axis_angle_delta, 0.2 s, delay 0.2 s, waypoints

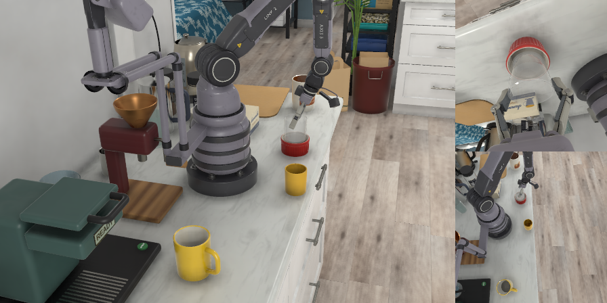R 167 218 105, -37 2 -93, -3 -100 0, 69. Camera 451 -1235 776, -29 84 -46, 95 31 -4

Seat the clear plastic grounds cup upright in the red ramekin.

position: 0.0 0.0 -3.4; rotation: 0.19 -0.87 -0.45 0.1; gripper: 5.9
